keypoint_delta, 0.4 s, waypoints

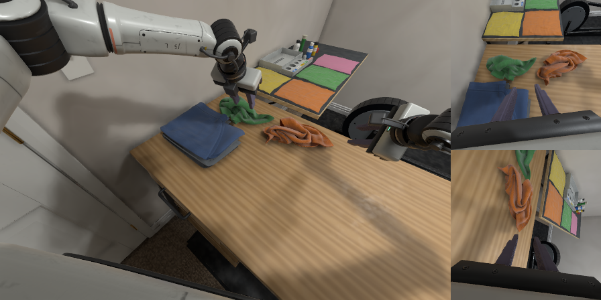R 425 374 390, 13 71 69, 45 -66 60, 42. L 66 330 511, 26 84 47, 87 0 -49, 48. Base. Head 11 49. Camera 1339, 0 75 66, 100 0 0

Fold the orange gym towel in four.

R537561523494490511438489513 L562559483504495509504495507 B500500500 E499500
